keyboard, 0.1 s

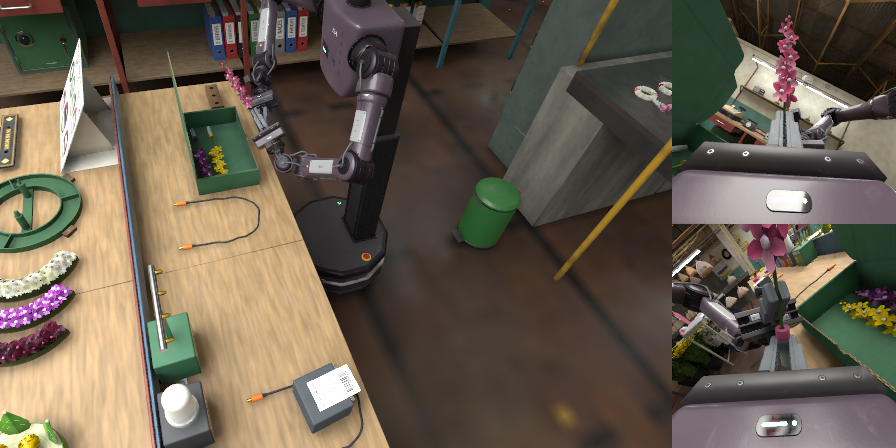R -168 1053 1345, 13 26 -96, -89 46 0, 13. L -194 996 1331, -55 -55 63, 83 -43 36, 2. Base. Camera 1187, 7 76 64, 100 -9 0

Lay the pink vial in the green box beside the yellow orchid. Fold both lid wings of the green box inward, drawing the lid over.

R> x13 L> a3 r6 s1 x2
